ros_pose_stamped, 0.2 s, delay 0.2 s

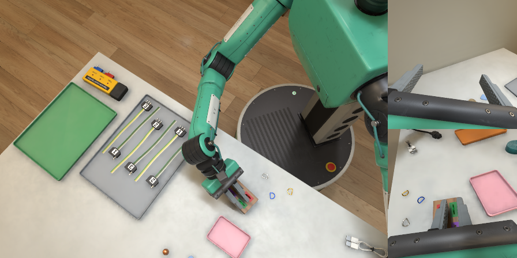R 446 292 47, -37 73 -57, 89 45 0, 18. L 449 602 384, 95 10 -30, 6 -99 -12, 110. Camera 575 398 985, -7 -36 -93, -95 30 -5
right_pose: {position: {x: 0.4465, y: 0.2919, z: 0.0467}, orientation: {x: -0.464, y: -0.754, z: -0.242, w: 0.396}}
right_gripper: {position: 0.0175}
left_pose: {position: {x: 0.4486, y: 0.6017, z: 0.3843}, orientation: {x: -0.807, y: 0.009, z: -0.587, w: 0.067}}
left_gripper: {position: 0.1100}

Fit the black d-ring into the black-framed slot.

right_pose: {position: {x: 0.4725, y: 0.2404, z: 0.0713}, orientation: {x: -0.464, y: -0.754, z: -0.242, w: 0.397}}
left_pose: {position: {x: 0.4486, y: 0.6013, z: 0.3845}, orientation: {x: -0.806, y: 0.010, z: -0.588, w: 0.067}}
